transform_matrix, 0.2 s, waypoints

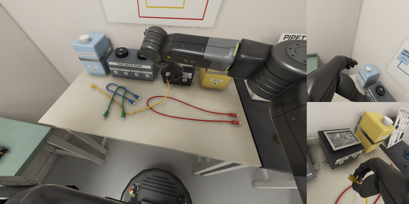R 543 43 120, 9 19 -98, 53 -84 -12, 8, tips 16 35 124, 24 61 125, 7 56 125, -10 42 56, -22 42 51. L 406 328 466, 76 -9 -64, -17 -98 -7, 96, tips 15 12 123, 21 -106 124, 4 -106 125, -13 -107 122, -28 -104 102. Base. Head 12 46. Camera 134 19 484, 58 14 -80, 20 -98 -2
right matrix: 0.845 0.528 0.087 0.543 0.505 -0.841 0.195 0.043 0.176 -0.121 -0.977 0.120; gripper: 0.008; thumb: 0.016 0.035 0.124; index: 0.024 0.061 0.125; middle: 0.007 0.056 0.125; ring: -0.010 0.042 0.056; little: -0.022 0.042 0.051
left matrix: 0.621 -0.173 0.765 0.406 -0.167 -0.982 -0.087 0.328 0.766 -0.074 -0.638 0.466; gripper: 0.096; thumb: 0.015 0.012 0.123; index: 0.021 -0.106 0.124; middle: 0.004 -0.106 0.125; ring: -0.013 -0.107 0.122; little: -0.028 -0.104 0.102
base: 0.000 0.000 0.000
head: 0.201 0.800

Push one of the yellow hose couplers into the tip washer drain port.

right matrix: 0.929 0.359 0.086 0.529 0.316 -0.894 0.319 0.009 0.192 -0.269 -0.944 0.100; gripper: 0.000; thumb: 0.018 0.062 0.112; index: 0.022 0.048 0.120; middle: 0.005 0.043 0.118; ring: -0.011 0.042 0.056
left matrix: 0.621 -0.173 0.765 0.406 -0.167 -0.982 -0.086 0.328 0.766 -0.074 -0.639 0.466
